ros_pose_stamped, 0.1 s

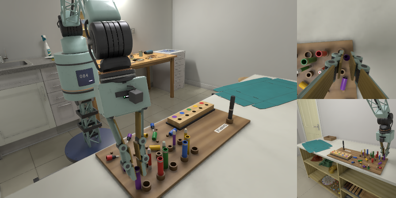R 1083 -247 83, 26 -6 -97, -21 -98 0, 16. Base. Camera 1399 -447 440, -72 58 -39, 64 76 -5
pose: {position: {x: 1.0827, y: -0.2471, z: 0.0828}, orientation: {x: 0.986, y: -0.105, z: 0.131, w: 0.014}}
gripper: {position: 0.0161}
base: {forward: 0.0000, left: 0.0000, turn_left: 0.000}

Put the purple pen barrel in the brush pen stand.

pose: {position: {x: 1.0819, y: -0.2452, z: 0.1044}, orientation: {x: 0.986, y: -0.105, z: 0.132, w: 0.014}}
gripper: {position: 0.0134}
base: {forward: 0.0000, left: -0.0001, turn_left: 0.000}
